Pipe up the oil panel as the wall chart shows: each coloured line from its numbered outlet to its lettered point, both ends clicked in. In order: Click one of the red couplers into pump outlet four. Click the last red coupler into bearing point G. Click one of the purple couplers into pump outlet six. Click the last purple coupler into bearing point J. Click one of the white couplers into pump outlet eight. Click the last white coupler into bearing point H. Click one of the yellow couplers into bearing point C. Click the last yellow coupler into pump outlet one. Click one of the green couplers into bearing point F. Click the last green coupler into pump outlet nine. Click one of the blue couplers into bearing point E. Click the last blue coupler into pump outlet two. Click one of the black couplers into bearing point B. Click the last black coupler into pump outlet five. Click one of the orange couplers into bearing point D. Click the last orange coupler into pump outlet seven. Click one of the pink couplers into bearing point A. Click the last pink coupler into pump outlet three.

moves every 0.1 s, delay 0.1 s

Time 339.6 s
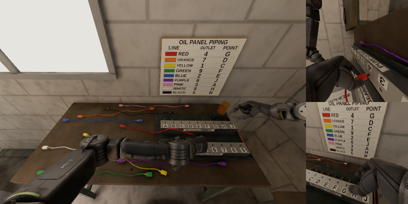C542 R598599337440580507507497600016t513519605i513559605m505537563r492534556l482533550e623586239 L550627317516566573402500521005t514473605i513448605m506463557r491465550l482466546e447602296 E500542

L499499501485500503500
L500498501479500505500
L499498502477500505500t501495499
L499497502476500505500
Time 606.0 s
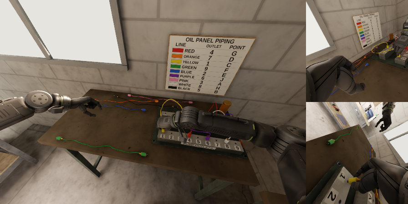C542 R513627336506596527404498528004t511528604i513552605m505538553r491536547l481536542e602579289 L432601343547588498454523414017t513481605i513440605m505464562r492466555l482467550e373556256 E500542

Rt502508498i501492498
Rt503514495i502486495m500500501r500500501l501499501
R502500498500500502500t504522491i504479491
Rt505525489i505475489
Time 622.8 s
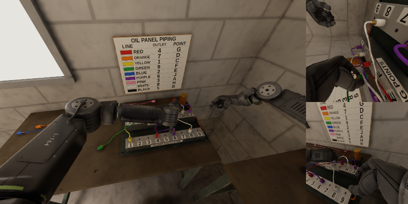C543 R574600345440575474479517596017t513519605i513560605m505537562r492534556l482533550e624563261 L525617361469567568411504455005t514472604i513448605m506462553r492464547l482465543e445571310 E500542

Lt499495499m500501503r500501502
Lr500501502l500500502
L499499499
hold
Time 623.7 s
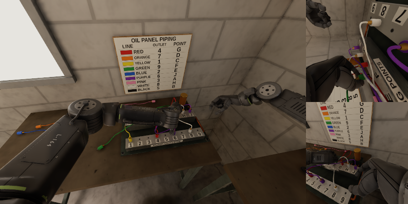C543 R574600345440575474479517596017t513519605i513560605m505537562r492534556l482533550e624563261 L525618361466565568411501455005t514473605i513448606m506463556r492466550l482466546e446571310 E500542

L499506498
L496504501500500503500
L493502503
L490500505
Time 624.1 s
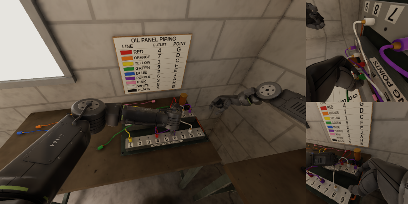C543 R574600345440575474479517596017t513519605i513560605m505537562r492534556l482533550e623563261 L524620361463563568411496455005t514473605i513448606m506463556r492466550l482466546e447571310 E500542

L489500505
L489499505
L490499505e496496501
L495499502
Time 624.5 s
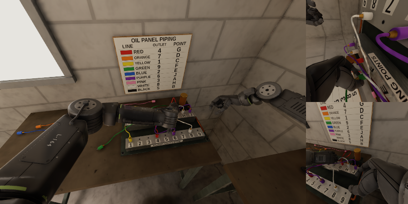C543 R574600345440575474479517596017t513519605i513560605m505537562r492534556l482533550e624563261 L521620363463563568411496455005t514473605i513448606m506463556r492466550l482466546e445571310 E500542

L500499498
L505499495
L506499494
hold
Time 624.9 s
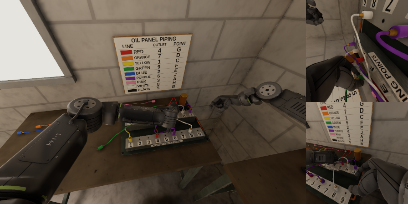C543 R574600345440575474479517596017t513519605i513560605m505537562r492534556l482533550e624563261 L522620363463563568411496455005t514473605i513448606m506463556r492466550l482466546e446570310 E500542

hold
hold
hold
hold
hold
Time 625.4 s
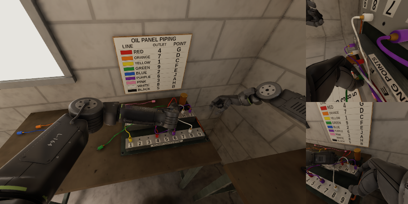C543 R574600345440575474479517596017t513519605i513560605m505537562r492534556l482533550e624563261 L523620362463563568411496455005t514473605i513448606m506463556r492466550l482466546e446570310 E500542

hold
L500499498500500498500
L500499498500500497500t500493498i501507498
L499500498500500497500
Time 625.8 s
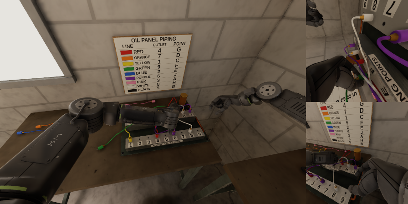C543 R574600345440575474479517596017t513519605i513560605m505537562r492534556l482533550e624563261 L523620362464563568411497455005t514473605i513448606m506463556r492466550l482466546e446571310 E500542

L499501499
L499502500
L499503500499500499500
L499502500494499497500
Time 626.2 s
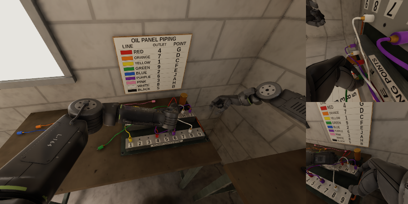C543 R574600345440575474479517596017t513519605i513560605m505537562r492534556l482533550e624563261 L523621362465564568411499455004t514472605i513448606m506463556r492466550l482466546e446571310 E500542

L498500500489499494500
L498499501484499492500t500492498i501508498r500499499l500500499
L497498501482500491500t500491497i501509497m500499499
L498498501482500490500t501490497i502510497m500499498r500499498l500500498
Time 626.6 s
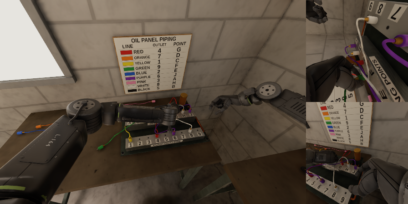C542 R574600345440575474479517596017t513519605i513560605m505537562r492534556l482533550e624563261 L523621362469574559411499455004t512472604i513448606m506463556r492465550l482466545e443571310 E500542

L498498501482500490500t502489497i502512496l500499498
L498498501482500490500t502488497i502513496m500500498r500499498
L498498501482500490500t502487496e497496501
L498498501482500491500
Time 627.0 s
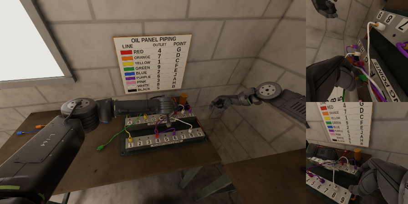C543 R574600345440575474479517596017t513519605i513560605m505537562r492534556l482533550e624563261 L523621362478588542411499455004t512472605i513448606m506463554r492464548l481465543e441570310 E500542

L498499502483500491500
L498499501488500493500t502491497i502510497
L498499500493500496500t501494498i501507498
Lt501493498i501508498m500500501r500501501l501501501
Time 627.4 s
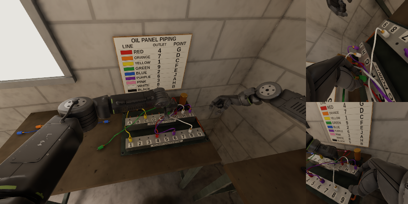C543 R574600345440575474479517596017t513519605i513560605m505537562r492534556l482533550e624563261 L523621362486595527411499455004t512472604i513448606m506463553r492464547l481465543e440569310 E500542

Lt501493498i501507498m500500502
Lr500501502
Ll500500501
Lm500500501
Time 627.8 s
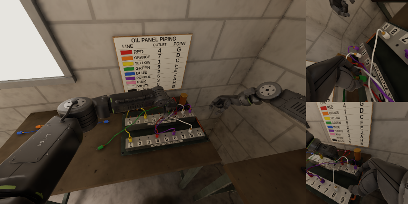C543 R574600345440575474479517596017t513519605i513560605m505537562r492534556l482533550e624563261 L523621362487596524411499455004t512472604i513448606m506463555r492465549l482466544e440570310 E500542

hold
hold
L499500498501500498500t502489497i502511496
L498500497502500497500t502487496i502514495m500500499r500500499l500500499
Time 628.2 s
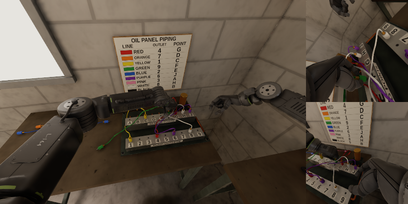C543 R574600345440575474479517596017t513519605i513560605m505537562r492534556l482533550e624563261 L523621362487596525411500455004t512472604i513448606m506463555r492465549l482466545e440570310 E500542

L498501497r500499498
L498502498t502485495i502515495m500499498
L499504498l500499499
L498506498t503483494i503517494
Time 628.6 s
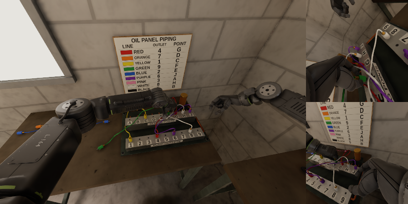C542 R574600345440575474479517596017t513519605i513560605m505537562r492534556l482533550e624563261 L523621362489596526411502455004t511471604i513448606m506462553r492464548l482465544e439571310 E500542

L498508498t503480493i503520492
L497508498t504478491i504522490
Lt504476490i505524489
L497506499t505474488i505527487
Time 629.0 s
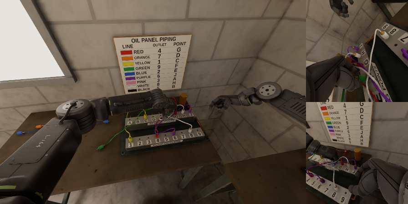C542 R574600345440575474479517596017t513519605i513560605m505537562r492534556l482533550e624563262 L522622362490596526411503455003t510471604i513449605m506462553r492464548l481465543e438571310 E500542

Lr499500499
hold
hold
L497507500
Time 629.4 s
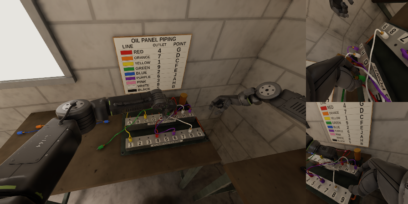C542 R574600345440575474479517596017t513519605i513560605m505537562r492534556l482533550e623563262 L522622362490596526411503455003t510470604i514449605m506462553r491464547l481465543e438572310 E500542

L497509501
L496510500
L496510500
hold
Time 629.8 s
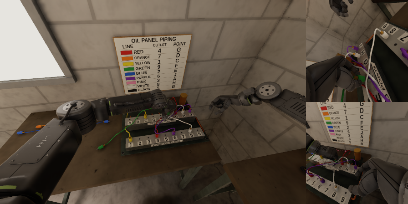C542 R574600345440575474479517596017t513519605i513560605m505537562r492534556l482533550e623563262 L522623362490596527411503455002t508470603i514448605m506462553r491464547l481465543e438572310 E500542

hold
hold
hold
hold
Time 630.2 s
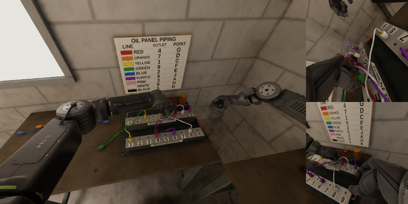C542 R574600345440575474479517596017t513519605i513560605m505537562r492534556l482533550e623563262 L522623362490596527411503455002t507469603i514448605m506462553r491464547l481465543e438572310 E500542

L496510499t508472486i505530484
L495511499t509469484i506533482
L494512499i506533481
L494510499t510468483
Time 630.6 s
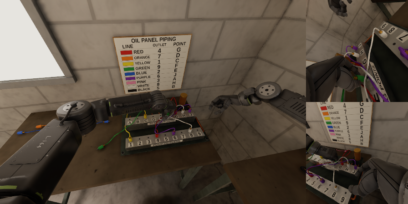C542 R574600345440575474479517596017t513519605i513560605m505537562r492534556l482533550e623563262 L522624362490596527411503455002t506469603i514449605m506462553r491464547l481465543e438573310 E500542

Li506534481
hold
hold
L496504500
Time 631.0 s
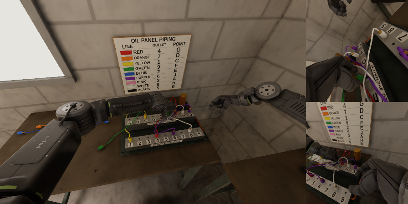C542 R573600345440575474479517596017t513519605i513560605m505537562r492534556l482533550e623563262 L522624362491596527411504455000t506468603i514448606m506462553r491464547l481465543e437573310 E500542

L498500499
L499497499
L499496499
Li506535479
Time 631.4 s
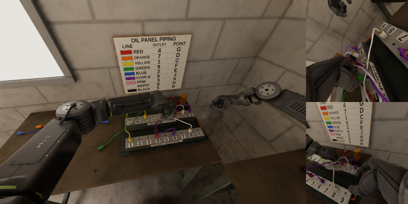C543 R574600345440575473479517596017t513519605i513560605m505537562r492534556l482533550e623563261 L522624361490596526411503455001t506468603i514448606m506462553r491464547l481465543e438572309 E500542

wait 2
L498497498t510471486i505532483r500500501
L498496498t508487495i502517493m500501504r501501503l500500501
Lt506505501i499499499m499500505r501502507l501501503
Lt506512501i498492499m499502507r500501505l501502504
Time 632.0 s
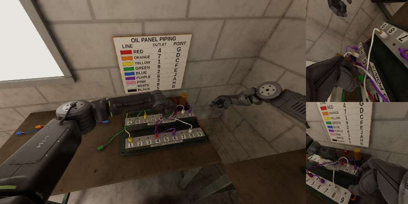C543 R574600344440575474479517596017t513519605i513560605m505537562r492534556l482533550e623563260 L522623361490596526411502455002t508469603i515448606m506463555r492465549l481465544e438572309 E500542

Lt505513501i498492499m499501508r500501504
Lt501509501i498493500r500500503
Lm500499504r500500504l500500501
Lt499500500r500500504l500500501
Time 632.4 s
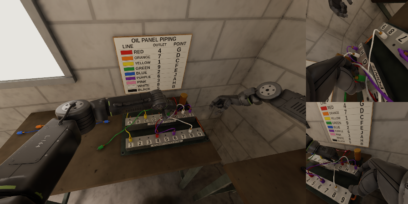C542 R574600345440575474479517596017t513519605i513560605m505537562r492534556l482533550e624563261 L522623361489596526411502455017t513481605i513440605m505464562r492466554l482467547e438572310 E500542

R491500499501497499500 L500495499i500499500l500500501
R477501499503493497500 L499486497499499499500l500500501
R459503498504489494500 L494473494497497498500i500501500l500500501
R441504498505486492500 L486460491494495497500i500502500m500500499r500500499l500501502e484478501
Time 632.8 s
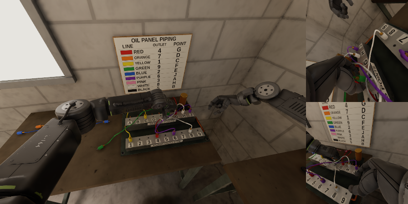C543 R570601345443577472475516595017t513519605i513560605m505537562r492534556l482533550e622564264 L522620361490596525411502455018t512481605i512438605m505463564r492466557l482467549e437570310 E500542

R429505498505486491500 L472455488490493495500i500503500
R423505497506486491500 L455456487486490492500m500500498r500500498
R420505497506486491500e473504543 L440465487483487490500m500500499
R420505496506487492500e469503544 L429476487481486488500
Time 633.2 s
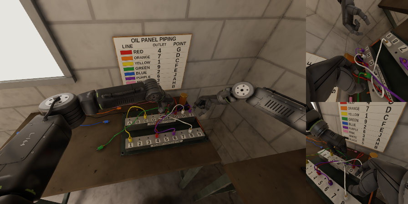C543 R548603344456584468461514591017t513519605i513560605m505537562r492534556l482533550e616566275 L513607357495599513416503446017t512481605i512440605m505463562r492466556l482468550e424564308 E500542

R420505495506488492500e464503545 L423487488481485487500
R421505494506489494500e461503543 L420495488481485486500
R421504492506490495500e457502542 L420499489483485486500
R421504491505491497500e453503540 L420499489484485486500
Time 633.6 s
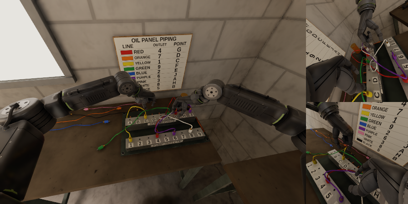C543 R522605343468589469450512585017t513519605i513560605m505537562r492534556l482533550e604566290 L489602352509599493426502433017t512481605i512440605m505463562r492466555l482468550e403565297 E500542

R422503489504493499500e452503536 L420499489486486487500
R423502488503494501500e449503533 L420498488488486488500
R424501486502495503500 L420497488489486489500
R425500484501496504500 L421495488491486490500
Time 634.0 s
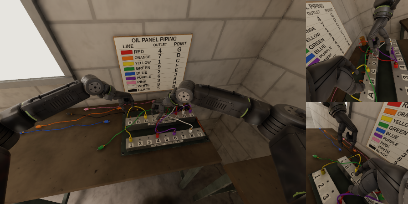C543 R496606340472591470442509581017t513519605i513560605m505537562r492534556l482533550e588567302 L463602349526595481439501421017t512481605i512440605m505463562r492466555l482468550e387566281 E500542

R425500482499497506500 L422494488492486492500
R426500481498499508500 L423492488493486493500
R427503480497499509500e446512512 L424491488494486494500
R429509479497499509500 L424490488495486495500
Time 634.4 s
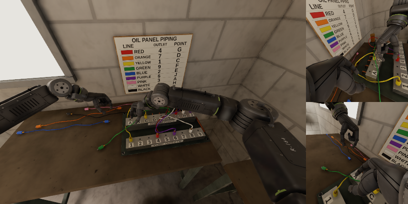C543 R474606335469589468439507579017t513519605i513560605m505537562r492534556l482533550e574569307 L441600346538590478451499413017t512481605i512440605m505463562r492466555l482468550e379565269 E500542

R433519479498498509500 L424490488495486496500
R438531480498498508500 L424491488495486496500
R449540482499498507500 L426494488495486496500
R462545485500497505500 L428498488495485495500
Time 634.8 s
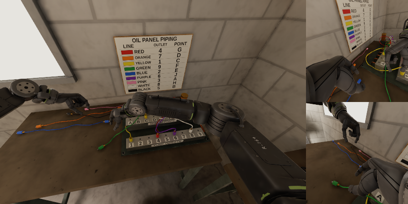C542 R448613328461585464436503577017t513519605i513560605m505537562r492534556l482533550e553578308 L412597342548586480467496406017t512481605i512440605m505463562r492466555l482468550e373561254 E500542

R476542489501497504500e477525490 L437504489496485494500
R487536493e484519492 L451512491496486493500
R494528495501499502500 L468514494497489494500
R497521497500499501500
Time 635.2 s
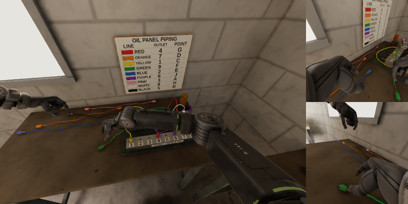C542 R439627325459583463434501575017t513519605i513560605m505537562r492534556l482533550e547585305 L392598339557581484483493402017t512481605i512440605m505463562r492466555l482468550e373560249 E500542

R499514498
L500500498500499500500
hold
hold
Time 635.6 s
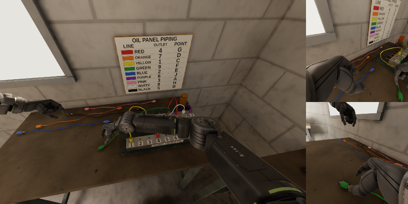C543 R438631324458583462433500574017t513519605i513560605m505537562r492534556l482533550e545587304 L389600339560579486487492401017t512481605i512440605m505463562r492466555l482468550e372560249 E500542

L501499499
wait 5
R502499499 L502499499
R503499499 L504498499
hold
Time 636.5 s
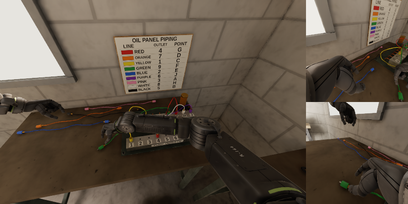C542 R439631324458583462433500574017t513519605i513560605m505537562r492534556l482533550e546587305 L389600339560579486487492401017t512481605i512440605m505463562r492466555l482468550e372560249 E500542

hold
hold
hold
R497509494501503500500t500504500i500496500
R493518489501505500500t500505499i500495499r500500499
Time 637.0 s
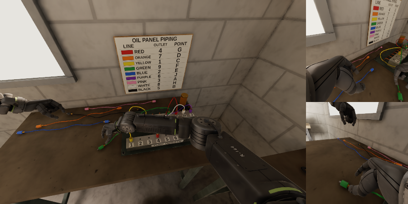C542 R439631324458583462433500574017t513519605i513560605m505537562r492534556l482533550e546587305 L390600339559579486487492401017t512481605i512440605m505463562r492466555l482468550e372560249 E500542

R490523486501505500500t500502500i500498500r499500500
R490523488t500503499i500497499r499500500
R493520492t500506499i500494499m500500499r500500499l500500499
R496516494t500501500i500499500m500499500r501500500l501500500
